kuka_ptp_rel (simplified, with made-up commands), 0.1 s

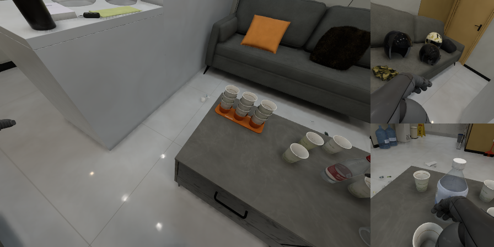R joints 104 104 -103 87 42 -62 146, 355 -808 567, 40 -32 -86, -62 -78 0, 86, tips 15 -4 125, 21 97 125, 4 97 125, -12 98 122, -28 98 106. L joints 7 146 35 144 -101 98 28, 500 321 825, 80 22 -56, 27 -96 0, 96, tips 15 12 123, 21 -106 124, 4 -106 125, -13 -107 122, -28 -104 102. Torso joints 21. Base. Camera 325 -16 1033, 62 -14 -77, -14 -99 7

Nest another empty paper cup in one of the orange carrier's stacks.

R: PTP_REL {A1 -0.43, A2 -0.56, A3 -0.97, A4 -0.61, A5 -0.19, A6 0.98, A7 1.08}
